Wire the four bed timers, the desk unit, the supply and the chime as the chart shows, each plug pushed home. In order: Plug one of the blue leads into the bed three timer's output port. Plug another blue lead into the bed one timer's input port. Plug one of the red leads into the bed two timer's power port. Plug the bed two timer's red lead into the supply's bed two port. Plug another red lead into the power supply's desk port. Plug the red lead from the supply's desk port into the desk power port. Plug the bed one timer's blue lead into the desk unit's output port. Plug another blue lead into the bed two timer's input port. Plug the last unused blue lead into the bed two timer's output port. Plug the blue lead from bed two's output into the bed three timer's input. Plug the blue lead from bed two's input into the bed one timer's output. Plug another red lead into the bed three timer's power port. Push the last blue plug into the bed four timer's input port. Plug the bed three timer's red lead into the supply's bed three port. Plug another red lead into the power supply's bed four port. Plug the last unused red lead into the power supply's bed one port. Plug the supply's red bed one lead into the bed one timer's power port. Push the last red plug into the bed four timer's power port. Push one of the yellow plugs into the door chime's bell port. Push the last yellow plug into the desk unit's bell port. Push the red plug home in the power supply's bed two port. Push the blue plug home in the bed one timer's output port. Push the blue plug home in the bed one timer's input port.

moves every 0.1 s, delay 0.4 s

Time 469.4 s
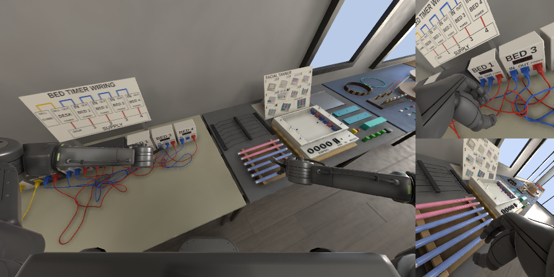C550 R579641324490599510571500570026t512520604i517559605m504559605r489559603l477561592e619561264 L430641338509599511576500435026t513480604i517442605m503442605r489441602l477439592e384561287 E500550

hold
hold
hold
hold
hold
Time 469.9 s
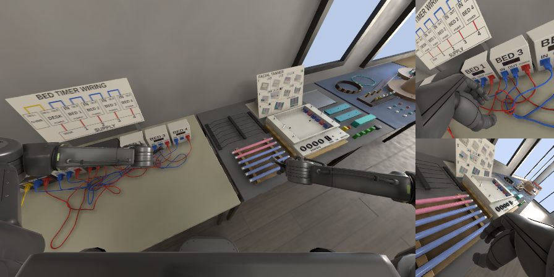C550 R580641324490599510571500570026t512520604i517559605m504559605r489559603l477561592e622561263 L431641338509599511576500435026t513480604i517442605m503442605r489441602l477439592e387561287 E500550

hold
L493500498500497500500
L484499498500493500500
L467499496500486500500
L451499495500479500500
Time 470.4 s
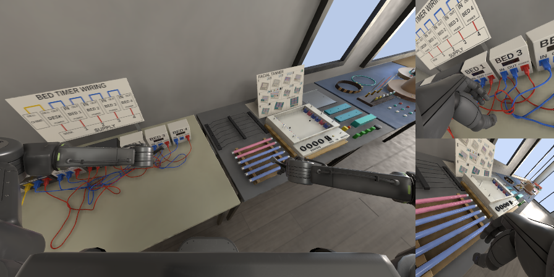C550 R580641324490599510571500570026t512520604i517559605m504559605r489559603l477561592e621561263 L431641338509599511576500435026t513480604i517442605m503442605r489441602l477439592e386561287 E500550

L437500493500472500500e483496477
L428500493500468500500e484494477
L424500492500466500500
L422501492500465500500
L422506492500465501500
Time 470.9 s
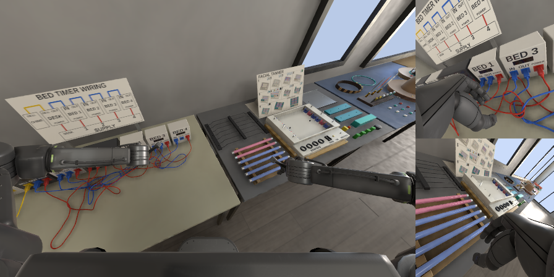C550 R580641324490599510571500570026t512520604i517559605m504559605r489559603l477561592e621561263 L422641337508599512583500445026t513480604i517442605m503442605r489441602l477439592e383561283 E500550

L422514492500465501500
L425527492500466501500e502508502
L431537493500469500500
L445537495500476501500
L461530496500483501500
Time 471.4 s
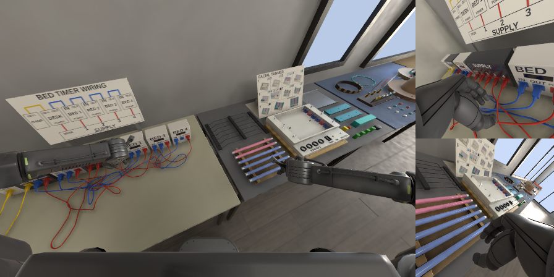C550 R580641324490599510571500570026t512520604i517559605m504559605r489559603l477561592e621561263 L393642335503599514599499487026t513480604i517442605m503442605r489441602l477439592e377559274 E500550

L478518497501490501500
L490509498
hold
hold
hold
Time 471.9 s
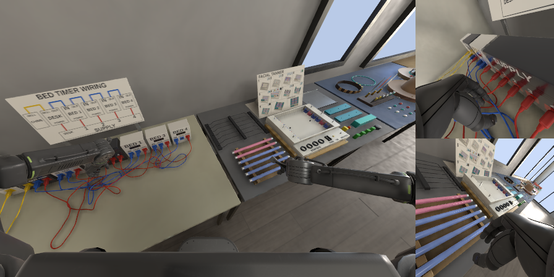C550 R580641324490599510571500570026t512520604i517559605m504559605r489559603l477561592e621561263 L368654333497599513597499525026t513480604i517442605m503442605r489441602l477439592e379563276 E500550

hold
hold
L498501504500497500500t500498500i500503500m500502500r500502500l500502500
L497503509500494500500t500497500i500502500m500501500r500504500l500504500
L496509513500494500500t501484496i500508498m500504499
L495514513t500497500i500502500m500503500
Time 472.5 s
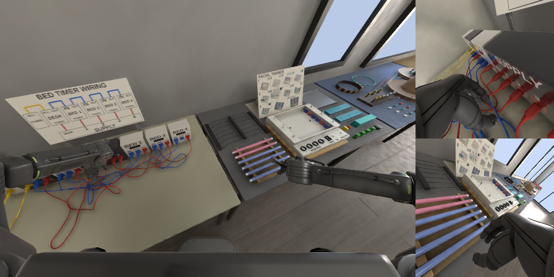C550 R580641324490599510571500570026t512520604i517559605m504559605r489559603l477561592e621561263 L365656333496599514596500529026t513480604i517442605m503442605r489441602l477439592e380565277 E500550

L496518510t501489497i500507498m500503499
L497519507t499506502i500498501m500500501
L499516503t500496499i500502499m500501500
L500510500t499506502i500496501m500500501
Lt500504501
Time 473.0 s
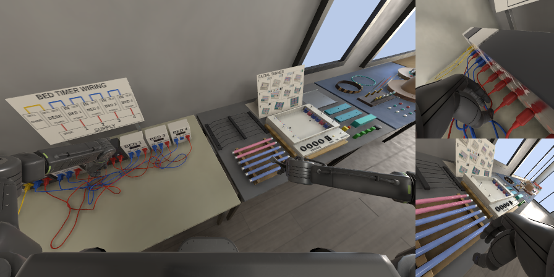C550 R580641324490599510571500570026t512520604i517559605m504559605r489559603l477561592e621561263 L364660337496599513594500535013t513471603i517447605m503445605r489445602l477443592e383568280 E500550

hold
L500500499
hold
hold
Lt500497500i500502500m500503500r500502500l500503500
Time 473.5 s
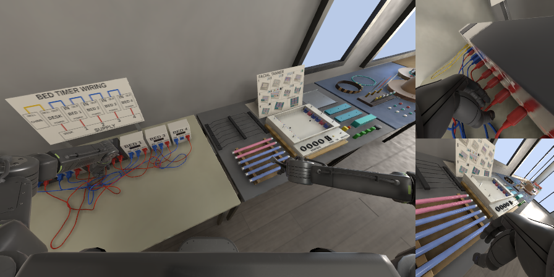C550 R580641324490599510571500570026t512520604i517559605m504559605r489559603l477561592e621561263 L364665338495599513594500535016t513474604i517446605m503446605r489445602l477443592e386572283 E500550

Lt500495500i500504500m500505500r500504500l500505500
Lm500505500r500504500l500505500
Lt500496500i500504500m500505500r500505500l500505500
Lt500496500i500504500m500505500r500505500l500505500
Lt500496500i500504500m500505500r500505500l500506500
Lt500496500i500504500m500506500r500505500l500506500
Lt500495500i500505500m500506499r500505500l500506500
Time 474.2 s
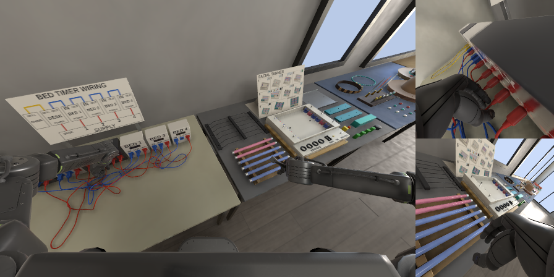C550 R580641324490599510571500570026t512520604i517559605m504559605r489559603l477561592e621561263 L364665338495599513594500535009t513471604i517449605m503450605r489449602l477448592e386572283 E500550

Lt500495500i500505500m500507499r500505500l500506500
Lt500493500i500505500m500507499r500505500
Lt500496500i500506499r500505500
Lt500497499i500507498
Lt501485496i499508498m501507497
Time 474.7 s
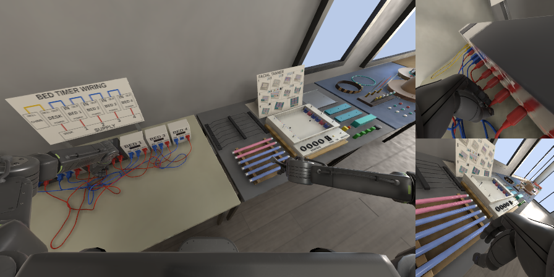C550 R580641324490599510571500570026t512520604i517559605m504559605r489559603l477561592e621561263 L363665338495599513594500535001t513468605i517454606m503456607r489456602l477457592e386572283 E500550

Lt502477493i499511496m501509496
Lt503471489i498513494m502510494
hold
Lt503473489i497513494
L500499501500500500500i494512495
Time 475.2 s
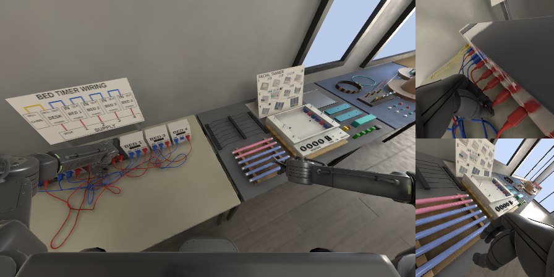C550 R580641324490599510571500570026t512520604i517559605m504559605r489559603l477561592e621561263 L363665338495599513594500535000t512468606i518458606m502458608r489462602l477460592e386572283 E500550

L500499501
L500498500t502481493i498513495m497506497
L499497501t502479492i497514495m497507497
L498496503t502476491i496514494m498507496
L498497505t502474490i496515494m501507496
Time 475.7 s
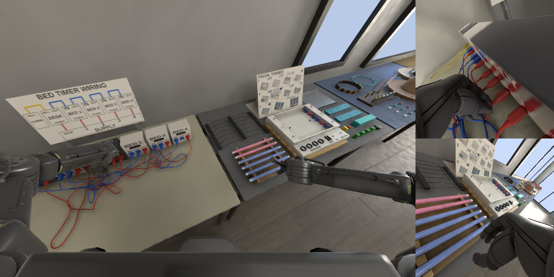C550 R580641324490599510571500570026t512520604i517559605m504559605r489559603l477561592e621561263 L363665338495599513594500535000t512464605i519455606m507460606r489462602l477460592e386572284 E500550

L497497508
L497498509
L496498510t504476490
L495499511
hold
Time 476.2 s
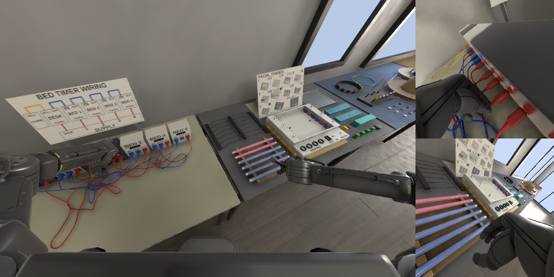C550 R580641324490599510571500570026t512520604i517559605m504559605r489559603l477561592e621561263 L363664339495599513594500535000t511463605i514456606m504461606r489462602l477460592e386572284 E500550

hold
L497499509
hold
hold
hold
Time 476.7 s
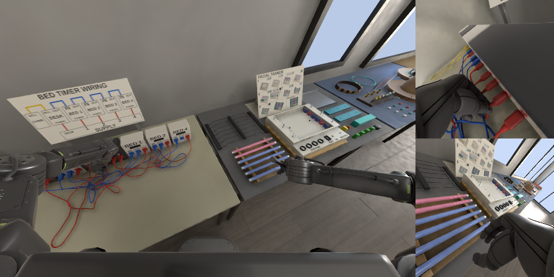C550 R580641325490599510571500570026t512520604i517559605m504559605r489559603l477561592e621561265 L362664341495599512594500535000t512463605i514455606m505460606r489462602l477460592e388573287 E500550

L500498502t503479491i503515494m499506496r500498500l499499500
L502498497t502494497i503505498m499496499r499490501l499494500
L502499496t501512500i504492500m499489499r500483501l499482501
Lt501518500i503486500m500483500r500485500l499481500
L501497499t502520500i503485499m500484500l500487500
Lt505518499i501491499m500489500r501493499l501495499
L502493498t503509499l501497499
L501490498t501501500m500499500
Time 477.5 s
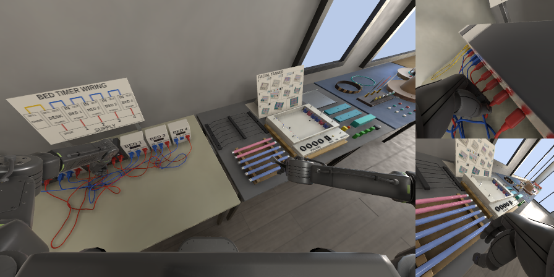C550 R580641324490599510571500570026t512520604i517559605m504559605r489559603l477561592e621561264 L363664339495599513594500535000t510463604i516454606m503457605r488454603l476454592e387572285 E500550

L501485498t500497501e495489498
L504482500
L515477502i500501500
L528473506
L544477510500501500500t499499500
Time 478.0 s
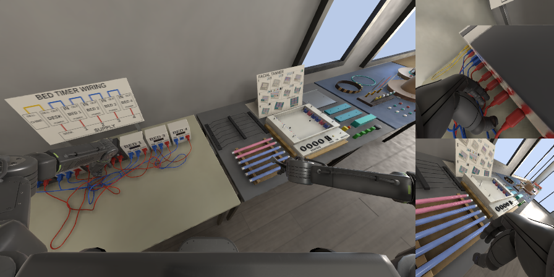C550 R580641324490599510571500570026t512520604i517559605m504559605r489559603l477561592e621561263 L363663339495599513594500535030t513484604i518441605m503441605r490441602l477440592e386571283 E500550

L557485513e514491520
L565492515500502500500e524491532
L568497516500503500500e530491536
L566501516500503500500e533496535
L561505514500503500500e536499534
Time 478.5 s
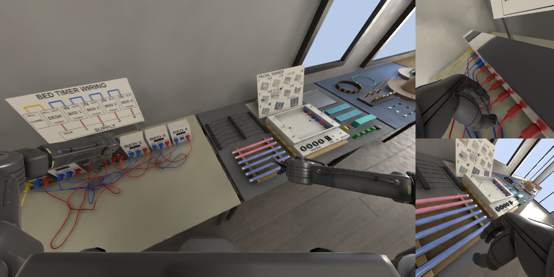C550 R580641324490599510571500570026t512520604i517559605m504559605r489559603l477561592e621561263 L370654340495599513594500535026t513481605i518442605m503441605r490441602l477439592e384566283 E500550

L549509510500503500500e532503527
L535510507
L520508504
hold
hold
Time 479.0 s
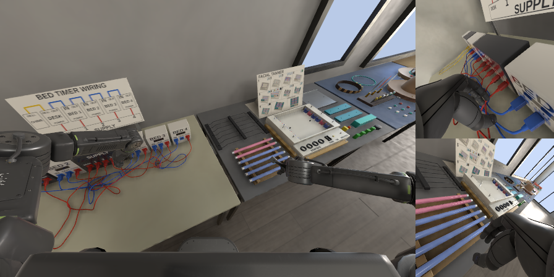C550 R580641324490599510571500570026t512520604i517559605m504559605r489559603l477561592e621561263 L395653346495599513595500532026t512480605i518442605m503441605r490441602l477439592e394564295 E500550

L501500499
hold
hold
L497501504500497500500t500496500i500503501m500504500r500504500l500504500
L495504510500495500500
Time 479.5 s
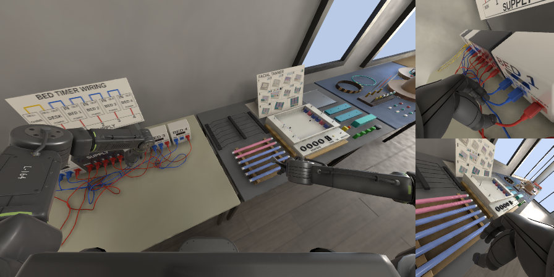C550 R580641324490599510571500570026t512520604i517559605m504559605r489559603l477561592e621561263 L405656349496599513595500530026t512480605i518442605m503441605r490441602l477439592e401565300 E500550

L494509513500495500500t500497499i500499500m500501499
L495514513t501491498i500504499m500502499
L496518510t500499500i500502500m500501500
L497520506i500502500
L498516502
L499510500500500500500t500502500
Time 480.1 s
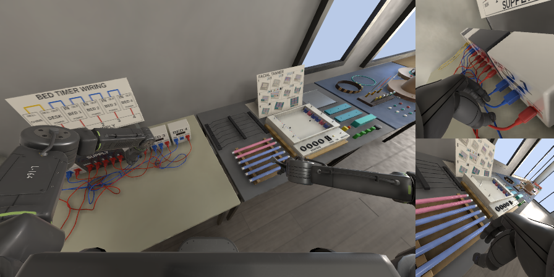C550 R580641324490599510571500570026t512520604i517559605m504559605r489559603l477561592e621561263 L404658352495599513594500534020t513476604i518443605m503444605r490445602l477443592e403567301 E500550

hold
Lm500499501
Lm500498501
hold
Lm500497501
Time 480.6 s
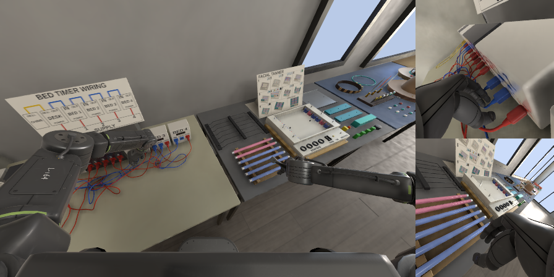C550 R580641324490599510571500570026t512520604i517559605m504559605r489559603l477561592e621561263 L403664354495599513594500535017t513475604i518446605m504447605r490445602l477443592e408573302 E500550

hold
Lt500498500i500502500m499501501r500502500l500503500
Lt500496500i500505500m500504500r500504500l500505500
Lr500504500
Lt500496500i500505500m500504500r500504500l500505500
Lt500496500i500505500m500504500r500504500l500505500
L500500499i500505500m500504500r500504500l500505500
Lt500496500i500506500m500504500r500504500l501505500
Lt500496500i500506499m500505500r500504500l501505500
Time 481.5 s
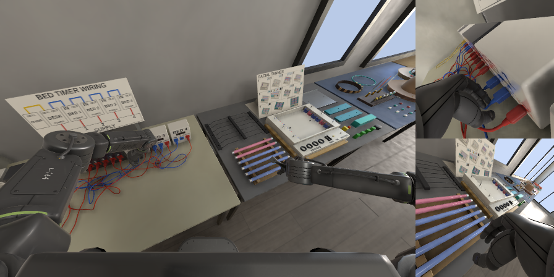C550 R580641324490599510571500570026t512520604i517559605m504559605r489559603l477561592e621561263 L403664354495599513594500535011t513473604i518449605m504449605r490448602l476447592e408573302 E500550

Lt500496500i500507499m500505500r500504500l500505500
Lt500495500i500507498m500505500r500505500l500505500
Lt500495500m500506500r500505500l500505500
Li499503499m500507499r500505500
Lt500493498i498506498m500503498r500504500
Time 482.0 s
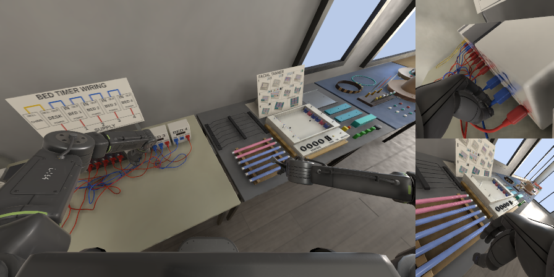C550 R580641324490599510571500570026t512520604i517559605m504559605r489559603l477561592e621561263 L403664354495599513594500535002t513468604i518454606m503454605r490454602l477454592e408573302 E500550

Lt501484494i498511496m500505497
Lt502477491i498515494m501507496
Lt502476490i498516494m501508496
hold
hold
